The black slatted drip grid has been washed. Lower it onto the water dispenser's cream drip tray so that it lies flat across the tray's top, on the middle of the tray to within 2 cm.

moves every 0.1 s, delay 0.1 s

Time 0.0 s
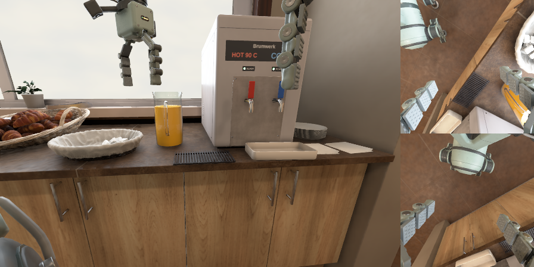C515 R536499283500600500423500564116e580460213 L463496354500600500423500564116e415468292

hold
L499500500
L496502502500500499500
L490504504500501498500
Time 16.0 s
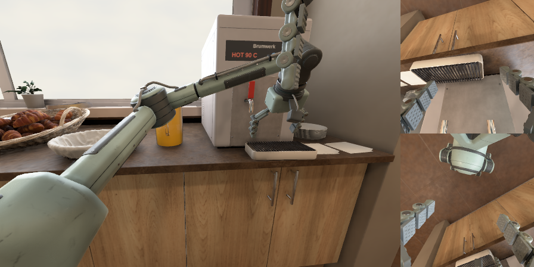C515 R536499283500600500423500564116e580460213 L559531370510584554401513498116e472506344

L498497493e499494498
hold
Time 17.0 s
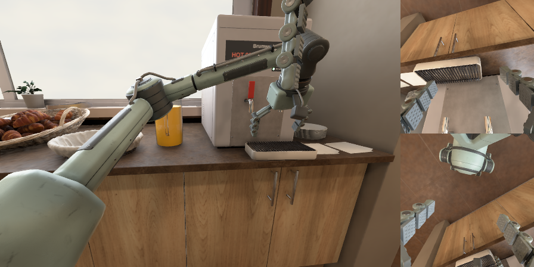C515 R536499283500600500423500564116e580460213 L558530367509584553401513497116e472504344

hold
hold
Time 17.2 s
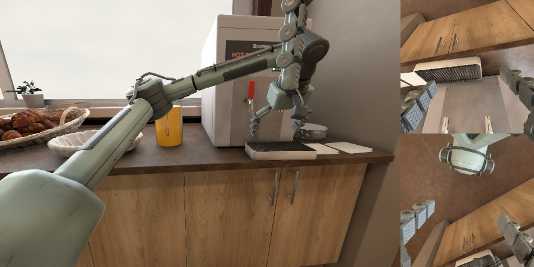C515 R536499283500600500423500564116e580460213 L558530367509584553401513497116e472504344

done
